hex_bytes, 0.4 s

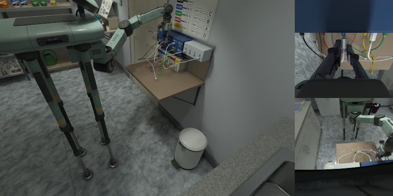R 174 437 1355, 5 100 4, 51 1 -86, 13. Base. Camera 1495, 2 63 78, 100 -2 0

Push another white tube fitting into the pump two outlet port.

8347E580A800800800FFF800800800
